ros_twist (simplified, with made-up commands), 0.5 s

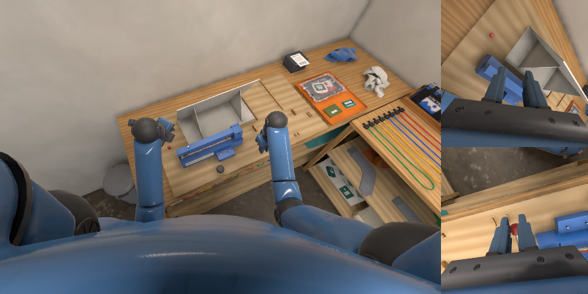R 503 -163 934, 0 0 -100, -43 90 0, 17. L 470 250 1073, 50 5 -87, 79 -43 43, 32. Base. Camera 94 6 1711, 46 4 -89, 9 -100 0

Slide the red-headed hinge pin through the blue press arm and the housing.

right_twist: {linear: {x: 0.026, y: 0.148, z: -0.009}, angular: {x: -0.01, y: -0.01, z: 0.14}}
right_gripper: {position: 0.000}
left_twist: {linear: {x: 0.000, y: 0.000, z: 0.000}, angular: {x: 0.00, y: 0.00, z: 0.00}}
left_gripper: {position: 0.032}
cmd_vel: {linear: {x: 0.000, y: 0.000}, angular: {z: 0.000}}
